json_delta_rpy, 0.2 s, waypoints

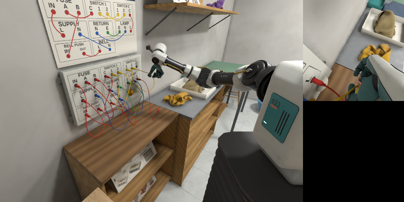R 420 -686 1052, 51 4 -86, -53 -77 -35, 10, tips 18 29 107, 18 65 108, 7 44 74, -10 40 66, -22 40 59. Base. Camera 405 329 1404, 1 -88 -47, -100 -1 0

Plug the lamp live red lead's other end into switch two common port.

{"arm": {"position": {"x": 4.8, "y": -18.7, "z": -38.3}, "rotation": {"roll": -7.7, "pitch": 15.0, "yaw": 15.3}, "thumb": {"thumb_x": -0.1, "thumb_y": -0.5, "thumb_z": -0.7}, "index": {"index_x": 0.3, "index_y": 0.7, "index_z": -0.4}, "middle": {"middle_x": 0.0, "middle_y": 0.1, "middle_z": 0.2}, "ring": {"ring_x": 0.0, "ring_y": 0.0, "ring_z": 0.3}, "little": {"little_x": 1.0, "little_y": -1.0, "little_z": 0.9}}, "base": {"forward": 0.4, "left": -0.2, "turn_left": 0.0}}
